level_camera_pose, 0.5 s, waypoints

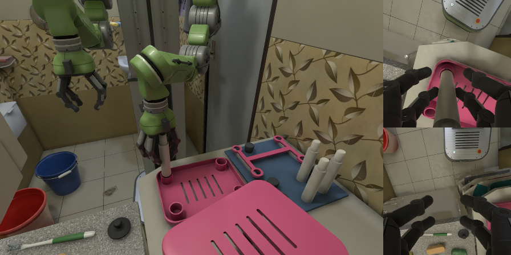R -303 255 521, 0 100 0, 98 0 18, 39, tips 18 -28 147, 18 27 146, -18 27 146, -18 -27 146. L -90 382 446, 0 100 0, 79 0 61, 46, tips 18 31 146, 18 -31 146, -18 -19 150, -18 19 150. Base. Camera 487, 0 55 84, 100 1 0
R424564380500600500598500518039t500500500i500500500m500500500r500500500 L477596362500600500579500561046t500500500i500500500m500500500r500500500 B500500500

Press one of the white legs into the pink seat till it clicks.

R424564380500600500598500518040i500501500m500501500r500499500 L478601361500600500579500561046t500499500m500517495r500483495
